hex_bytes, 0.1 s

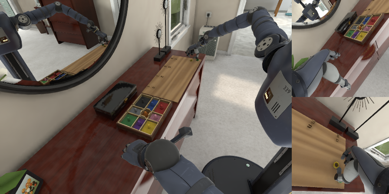R 316 649 1201, 0 100 0, -73 0 68, 18, tips 17 24 106, 17 70 108, 7 44 74, -10 40 66, -21 39 59. L -50 510 262, 0 100 0, 64 0 -77, 96, tips 15 12 123, 21 -106 124, 4 -106 125, -13 -107 122, -28 -104 102. Base. Camera 1461, -6 65 76, 100 9 0

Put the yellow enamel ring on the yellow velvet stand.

7FF7FD8618007F7800D04800800800800800800800800800800800800800800800800800800800800800000800800800800800800800800800800800800800800800800800800
